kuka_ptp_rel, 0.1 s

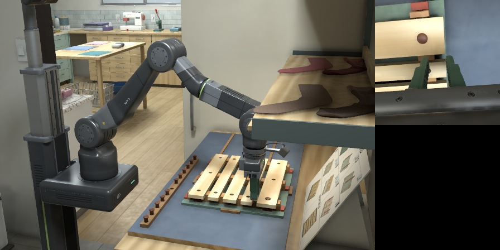R joints 10 54 56 0 69 -10, 686 -178 79, 3 0 -100, 0 -100 0, 27. Torso joints 444. Base. Camera 858 -1387 685, -29 91 -30, 96 30 -2

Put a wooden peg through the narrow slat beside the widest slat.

PTP_REL {A1 1.58, A2 -2.05, A3 3.97, A4 0.31, A5 -2.68, A6 -1.83}
